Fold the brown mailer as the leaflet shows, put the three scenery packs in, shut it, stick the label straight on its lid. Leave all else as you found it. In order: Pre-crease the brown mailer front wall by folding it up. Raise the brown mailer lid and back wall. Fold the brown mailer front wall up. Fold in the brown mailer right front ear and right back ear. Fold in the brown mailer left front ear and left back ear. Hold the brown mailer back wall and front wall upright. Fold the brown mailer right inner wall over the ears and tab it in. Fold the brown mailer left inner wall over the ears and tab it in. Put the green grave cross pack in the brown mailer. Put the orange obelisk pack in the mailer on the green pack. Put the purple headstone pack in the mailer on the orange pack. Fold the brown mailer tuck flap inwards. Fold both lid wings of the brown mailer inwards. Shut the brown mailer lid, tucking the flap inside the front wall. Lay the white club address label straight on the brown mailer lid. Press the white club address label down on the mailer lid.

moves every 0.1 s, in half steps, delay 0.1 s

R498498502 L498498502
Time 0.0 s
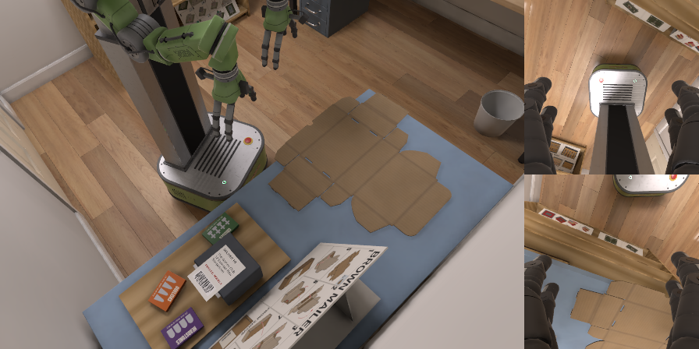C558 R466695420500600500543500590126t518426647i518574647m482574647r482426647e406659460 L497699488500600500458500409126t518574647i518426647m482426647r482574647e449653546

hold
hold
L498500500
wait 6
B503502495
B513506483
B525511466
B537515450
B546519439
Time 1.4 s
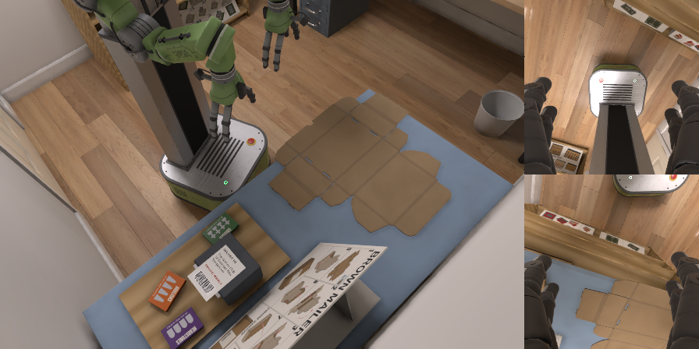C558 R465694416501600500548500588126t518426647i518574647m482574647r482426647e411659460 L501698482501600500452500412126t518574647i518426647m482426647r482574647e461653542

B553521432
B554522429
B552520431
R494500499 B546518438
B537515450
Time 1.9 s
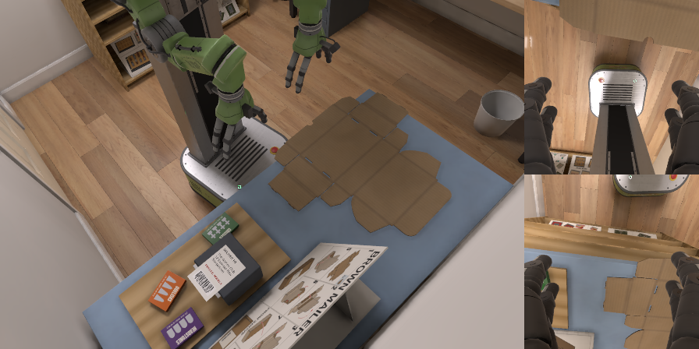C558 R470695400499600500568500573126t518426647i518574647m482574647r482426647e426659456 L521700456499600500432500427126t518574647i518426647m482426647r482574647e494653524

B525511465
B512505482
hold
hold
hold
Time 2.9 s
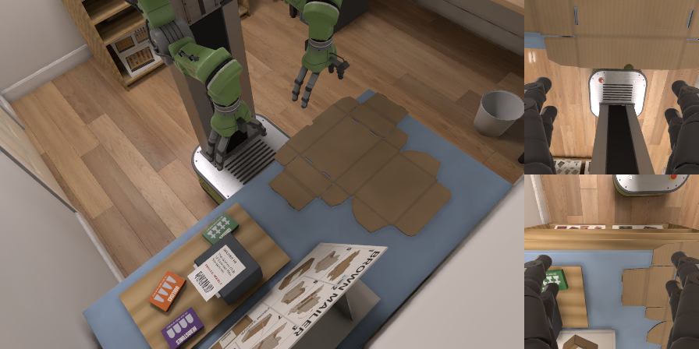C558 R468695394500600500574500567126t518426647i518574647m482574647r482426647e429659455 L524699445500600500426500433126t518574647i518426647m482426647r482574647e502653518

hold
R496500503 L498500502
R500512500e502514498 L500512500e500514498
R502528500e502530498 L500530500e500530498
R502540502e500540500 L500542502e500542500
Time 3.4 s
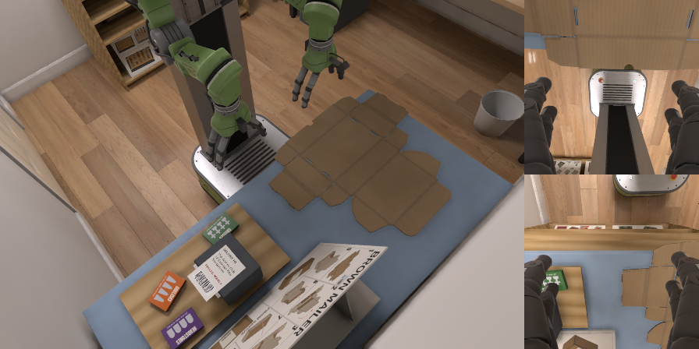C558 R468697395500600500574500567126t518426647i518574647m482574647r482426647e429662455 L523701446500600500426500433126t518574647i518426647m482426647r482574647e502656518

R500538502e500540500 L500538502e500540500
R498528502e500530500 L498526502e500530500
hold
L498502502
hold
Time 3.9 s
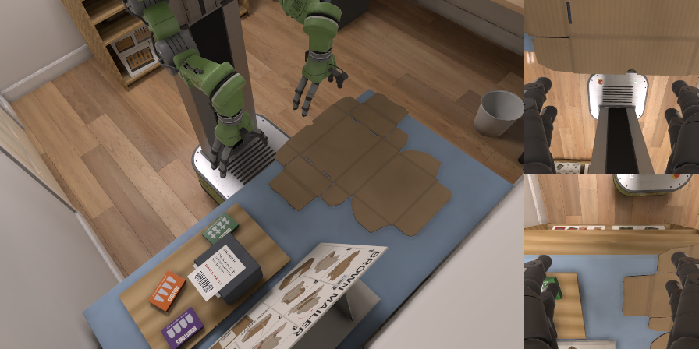C558 R468704394500600500574500567126t518426647i518574647m482574647r482426647e429668455 L523708446500600500426500433126t518574647i518426647m482426647r482574647e502662518

hold
hold
R461494464481496520500t500504500i500496500m500496500r500504500e500496502 L550494495496494474500t500496500i500504500m500504500r500496500
R424484426462492537500t500509500i500491500m500491500r500509500e500496500 L602486490491488451500t500490500i500510500m500510500r500490500
R409470406453488547500t500512500i500488500m500488500r500511500 L625472484489486439500t500488500i500512500m500512500r500488500
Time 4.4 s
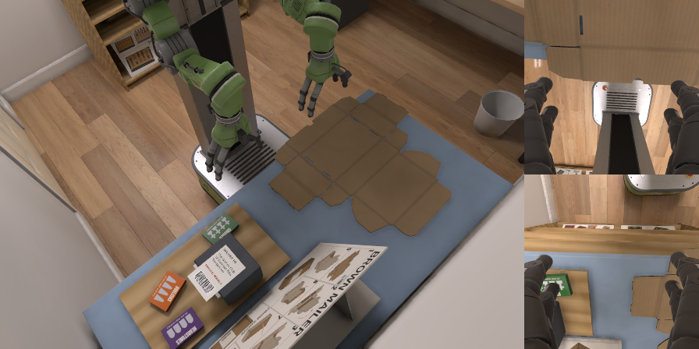C558 R461703387488598488571517568123t518430647i518569647m482569647r482431647e429668455 L534707444516599498430510430123t518570647i518431647m482431647r482569647e502663517

R411458408452488549500t500510500i500489500m500489500r500511500 L623460483487488437500t500490500i500511500m500511500r500489500
R419440409450486551500t500507500i500489500m500489500r500511500 L618446479485490436500t500493500i500511500m500511500r500489500
R428426413450484553500t500505500i500489500m500489500r500511500 L612438480485492436500t500494500i500511500m500511500r500489500
R441410417450482553500t500505500i500489500m500489500r500511500 L606424477483496436500t500495500i500511500m500511500r500489500
R454400425448480554500t500506500i500489500m500489500r500511500 L597414473483500436500t500494500i500511500m500511500r500489500
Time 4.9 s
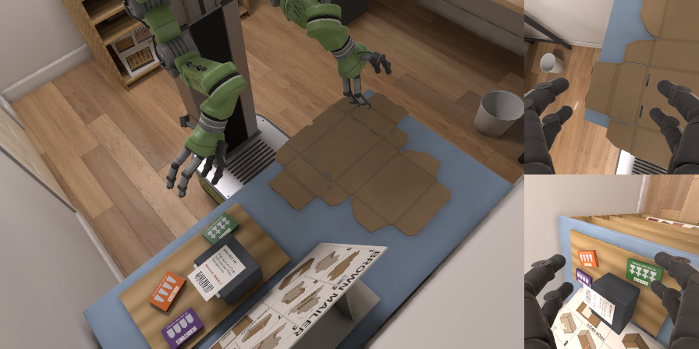C558 R440686362454571447543570557092t518443647i518552647m482552647r482448647e429671454 L566693439565575491448535422092t518556647i518448647m482448647r482552647e502667515

R472388432449476556500t500507500i500489496m500489496r500511496 L584404471481502436500t500493500i500511500m500511500r500489500
R490380441449474558500t500508500i500489491m500489491r500511492 L573396467481504436500t500492500i500511500m500511500r500489500
R512374451451470557500t500509500i500488486m500488486r500512486 L560390461481510436500t500492500i500512500m500512500r500488500
R532376462451468557500t500509496i500489487m500489487r500511487 L549384455481514436500t500491500i500512500m500512500r500488500
R554380474453466557500t500509492i500496493m500496493r500504493 L534382449483518436500t500491500i500512500m500512500r500488500
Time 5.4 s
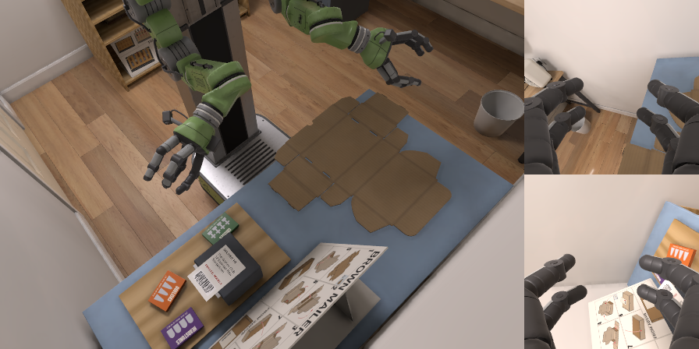C558 R440655346450516415491597524061t518456646i518533634m482533634r482467634e429675456 L585665429593529478466545417064t518544647i518465647m482465647r482535647e503671513

R571386488455464559500t500509489i500497496m500497496r500503496 L521382444485524438500t500491500i500512500m500512500r500488500
R590398503459462558500t500511488i500502500m500502500r500499500 L503388435489530437500t500488500i500513500m500513500r500487500
R602412515463460557500t500510497i500494497m500494497r500507497 L487396425495536438500t500488500i500507500m500507500r500493500
R612430527465460555500t500497502i500499500m500499500r500501500 L470414410503544438500t500487500i500506500m500506500r500494500
R618446538467460555500t500498499 L460436399510550443500t500487500i500504500m500504500r500496500
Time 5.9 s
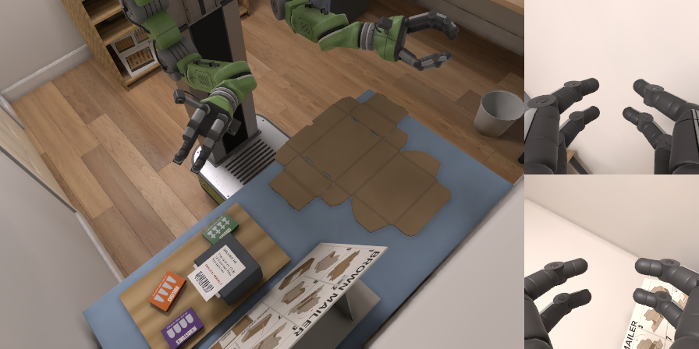C558 R464629346485467407444581481043t518469636i518528630m482528630r482472630e427677459 L585637409585477452472557423032t518527647i518479647m482479647r482521647e506674509

R622464548471460554500t500501495 L453474393524554449500t500494498i500511497m500511497r500489497
R623478556475460553500t500505496i500494498m500494498r500506497 L454512390535556457500t500498500i500502500m500502500r500498500
R618496561478462550500t500510497i500485494m500485494r500515494 L465550403542552470500t500498500
R611508564480462548500t500501498i500501500m500501500r500499500 L476574419542546487500
R603520569482464546500i500506502m500506502e492506510 L483592436541544503500i500498500m500498500r500502500e523404482
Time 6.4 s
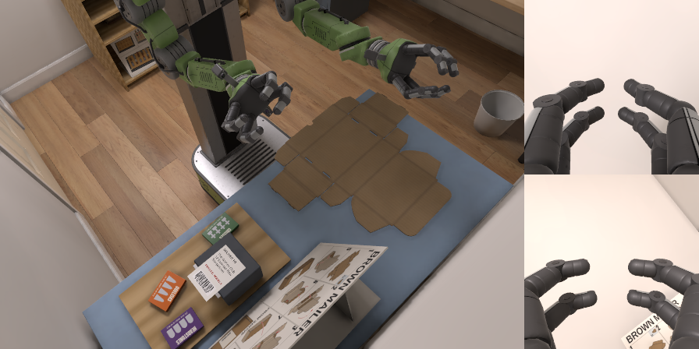C558 R496625360533452418428544446030t518474631i518520627m482520627r482479627e423678462 L575643382547477415465584458020t518519647i518483647m482483647r482517647e511666504

R598530572484466546500 L485602448540542519500
R595542577484466547500e491502508 L484614456542540529500e533418468
R591556581484464549500e491508508 L478622465545538535500e536444461
R582564585481466554500e491508506 L470624477551538538500e537464459
R575576592476470559500 L459624489556536539500e539480457
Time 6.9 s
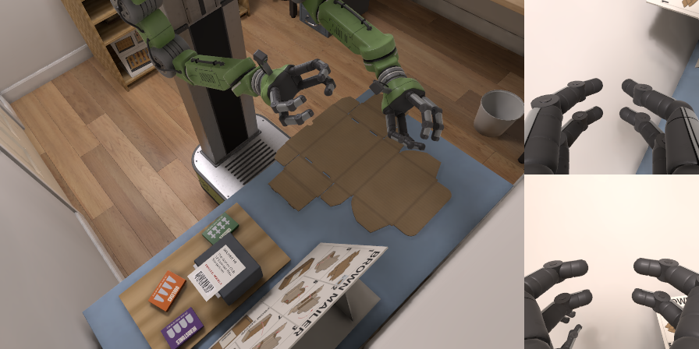C558 R519634379568461438436509424043t518470630i518530631m482530631r482471631e419680465 L569673370514519403438578506020t518518647i518482646m482482646r482518646e519650495

R576610600475470575500 L451618500559534538500
R568634600472474586500 L443614512563532536500
R539626583475480577500 L444604530569530533500
R521614572477480567500 L448602550576528529500
R505620566479480567500 L468582571579524525500
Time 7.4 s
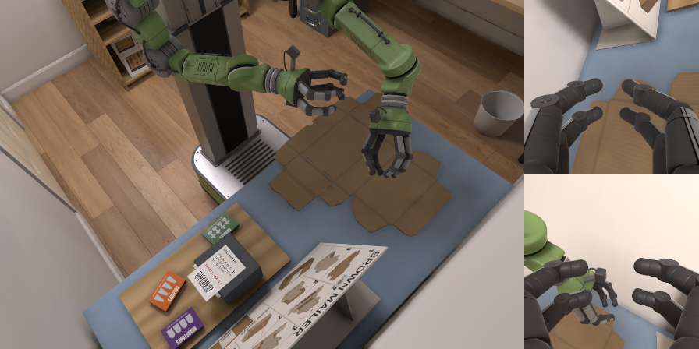C558 R533665401591501459463458417043t518470630i518530631m482530631r482471631e413681468 L554704376476567430428536559020t518518647i518482646m482482646r482518646e528644482

R491622563481482564500 L493564590581518520500
R474622559485484564500 L510538579563512513500
R464616559490484561500 L507514541531506505500
R449612558492484560500
R436608554490484561500e468460504 L496498503502500500500e498538500
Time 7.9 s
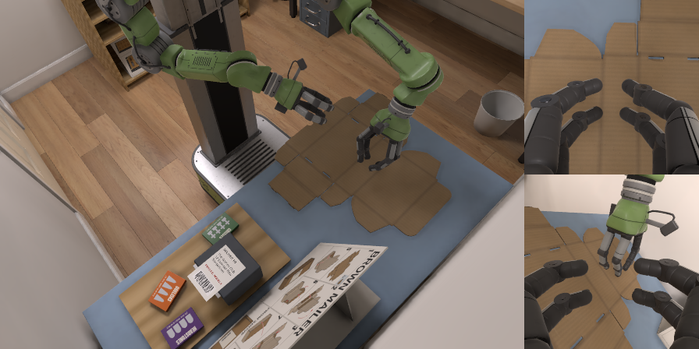C558 R523700417581550470510438422043t518470630i518530631m482530631r482471631e405678471 L554714390463587466432500574020t518518647i518482646m482482646r482518646e535641474

R423600546488486561500e468468502 Le498536502
R413594538488488561500e469486499
R431568524490492544500e479502498
R466530512496496521500e491500497
R490506504499500506500e502502498
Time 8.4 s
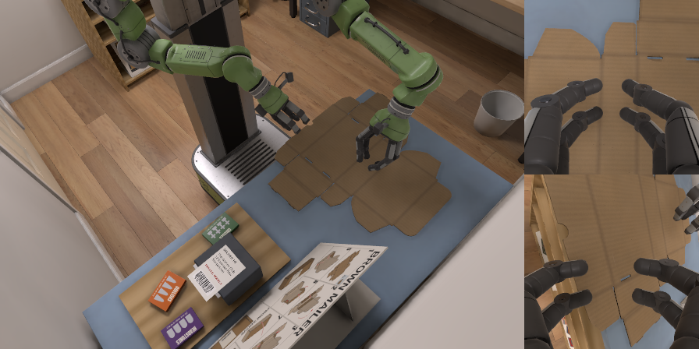C558 R507718424561574470538440430043t518470630i518530631m482530631r482471631e398674471 L554714390463587466432500574020t518518647i518482646m482482646r482518646e534646474

R500498502
hold
hold
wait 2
R501498504 L499496504
hold
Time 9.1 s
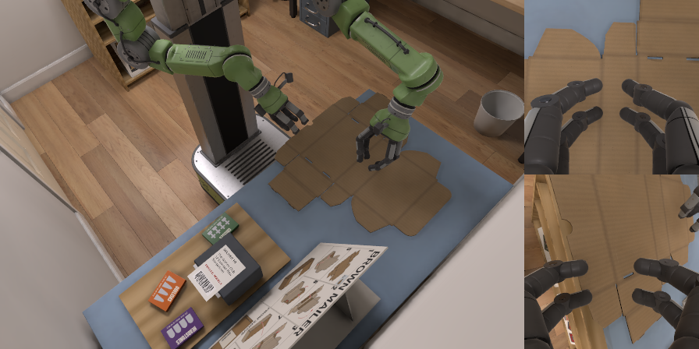C558 R507718424560574470538441429043t518470630i518530631m482530631r482471631e398674470 L554714390463587466432500574020t518518647i518482646m482482646r482518646e534646475

hold
hold
Re502498500 L493534505e498524500
L487564508
L488560510
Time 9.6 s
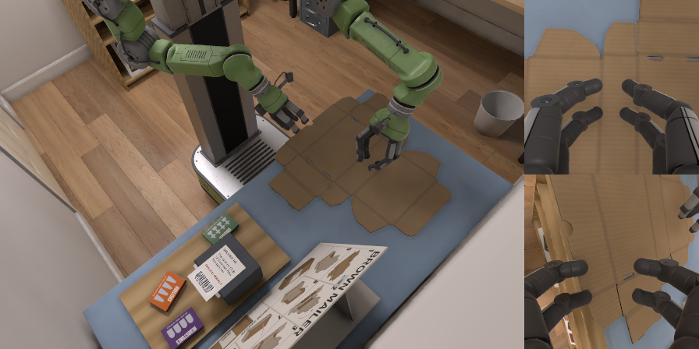C558 R507718424560574470538441429043t518470630i518530631m482530631r482471631e398673470 L553719391463587467432500574020t518518647i518482646m482482646r482518646e534650475

L494530503
L498518502
L498514502
hold
hold
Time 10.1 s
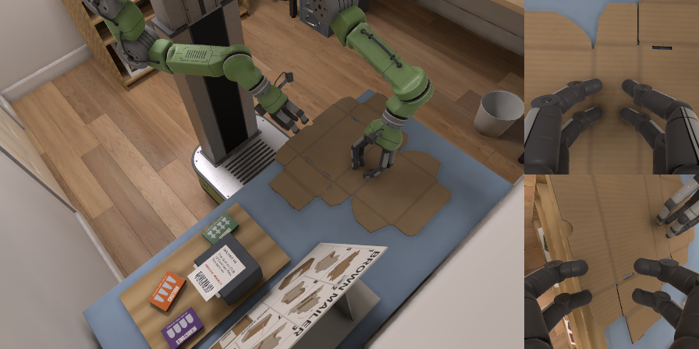C558 R507717424560574470538440429043t518470630i518530631m482530631r482471631e398673470 L552726392463587466432500574020t518518647i518482646m482482646r482518646e534652475

R500500500
Lr500500501
R500504500 L499508504
R496530503 L499510504m500499501
R494560503 L497514505
R498576500 L497522507
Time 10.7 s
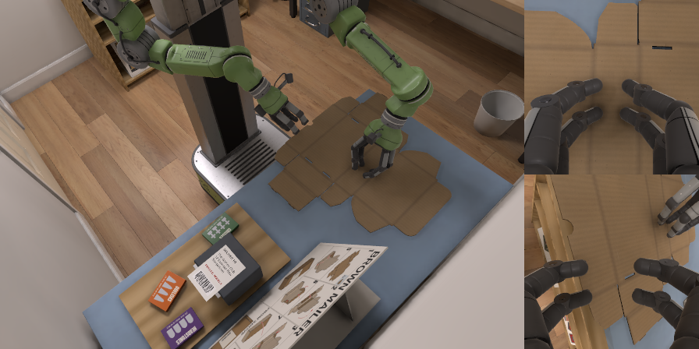C558 R507722424560574470538441429043t518470630i518530631m482530631r482471631e398674470 L552726392463587466432500573020t518518647i518482646m482482646r482518646e534652475

R501574496 L495528507
R505548495
R507522493
R512504486 Lr500500502
R519498478
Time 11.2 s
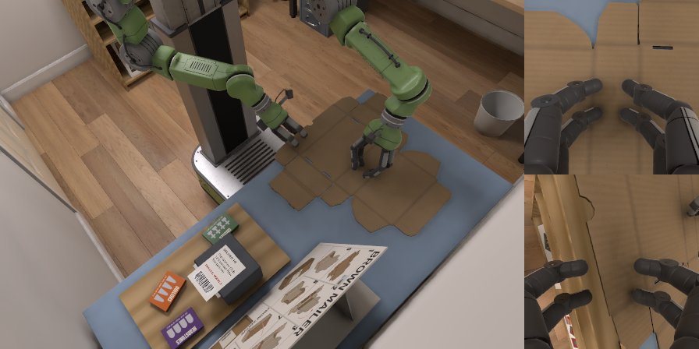C558 R507734423560574470538440429043t518470630i518530631m482530630r482471631e400677470 L552726392464587465432501573020t518518647i518482646m482482646r482518646e534652475

R526496473 Lm500499502
R526496473
R517484483503498504500
R509474492505498507500 Lr500500502
R507458495508496511500
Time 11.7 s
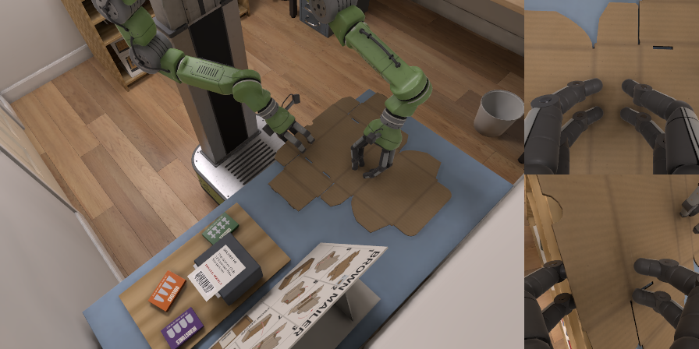C558 R512732418559575471540442429044t518470630i518530631m482530631r482471631e407678469 L552726392464587466432501573020t518518647i518482646m482483646r482519646e534652475

R511448492511496514500 Lm500498501
R518432485516494520500t500501500
R526422477518492523500 Lm500498501r500500502
R535414468523490526500t500501500 Lm500498501
R543412458525490528500t500502500
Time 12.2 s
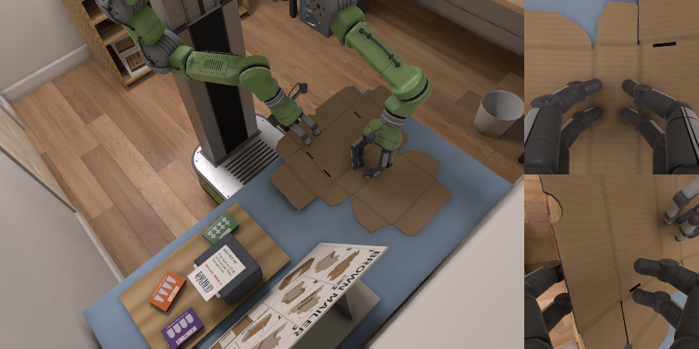C558 R515716416548586484551457426045t518469631i518530631m482530631r482470631e423675461 L552726392464587466432501573020t518518647i518482646m482482647r482518646e534652475

R548418451525490528500e627450415
R552428446525490528500e623442412 L497530507500502502500r500501503e500514502
R548444449522492523500t500503500 Le498518502
R537462459517494517500
R510490488503500504500t500502499 L495530507
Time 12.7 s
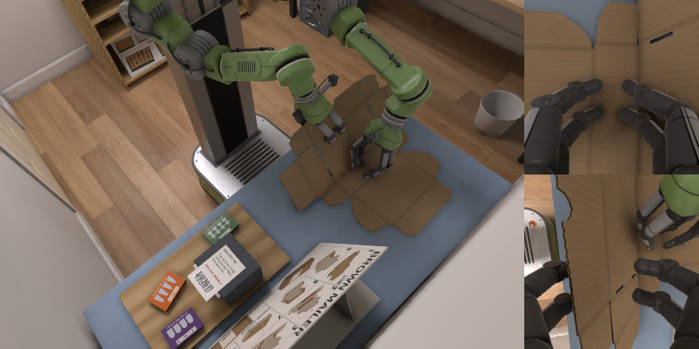C558 R526699404528596506564486425044t518470631i518530631m482530631r482470631e451661442 L552725392464587466432501574020t518518647i518482646m482482647r482518646e534652475

R481520522490504492500
R459546546483508483500
R452558551478508477500t500501499 Lm500497502
R452562549477508476500
R455560546480508477500
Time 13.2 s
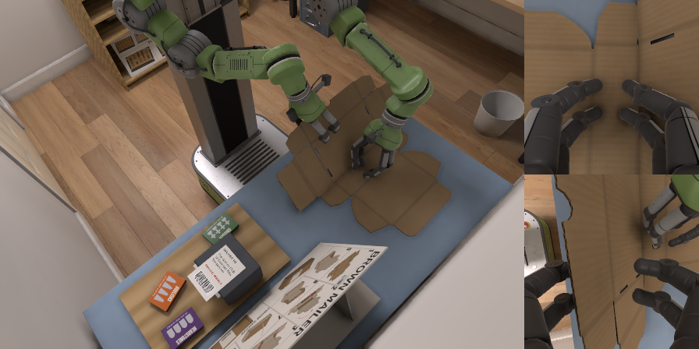C558 R519707412539592493558470425042t518471630i518530631m482530631r482470631e430672457 L552725392464587466432501574020t518518647i518482646m482482647r482517647e534652475

R459548546485506482500 Lm500497501
R461532543490504488500t500499500 L495528507m500497501
R469504534492504491500 L497516505r500502502
R482478527495502493500e456498516 L500500502
R511454541499502492500 L500486500
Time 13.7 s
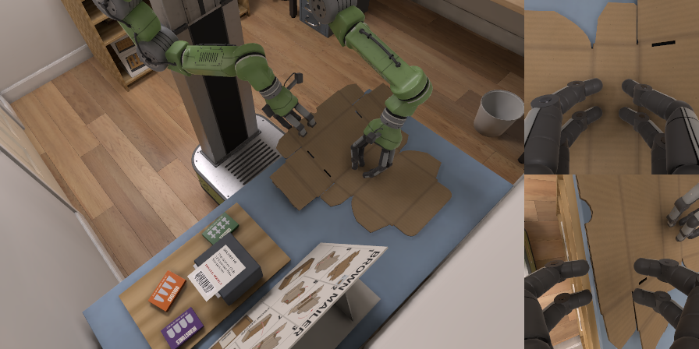C558 R509713423550584480549453426043t518471630i518530631m482530631r482470631e409674468 L552725392463587467432500574020t518518647i518482646m482481647r482516647e533652475

R535444559498500490500t500497501i500503500m500502500r500497500 L500470500t500502500i500498500m500496500r500506501
R540444554485488495500t500494506i500508508m500508508r500492508 L498444502t500508500i500492500m500493499r500509499
R527458540468472502500t500490512i500513515m500513515r500486515 L499432506t500511500i500488500m500491499r500511498
R516474522451456511500t500486515i500510513m500510513r500490513 L510434512499490504500t500509500
R507488507440444519500i500508508m500508508r500492508 L525450518500480510500
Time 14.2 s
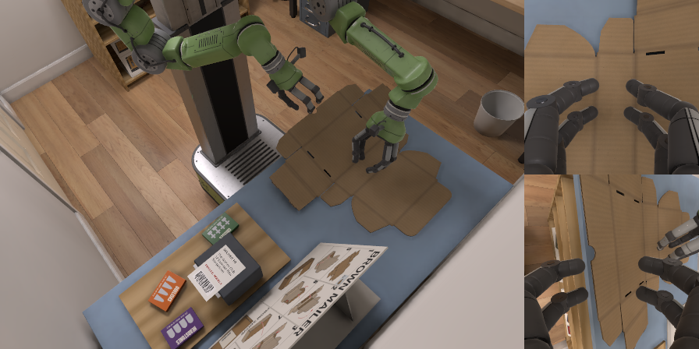C558 R516702433555579475557442441062t518462639i518541641m482540641r482459641e409674463 L552714392463587466432500573037t518527647i518474647m482473647r482527647e532649478

R504496499433440526500m500504503 L539470524500470514500
R504498497432440530500 L546484529499462518500
R504496497433442532500i500501501r500499501 L551490534500458520500
R502496500433444536500 L553492535500460522500
R502496500434446538500 L551492534498460523500
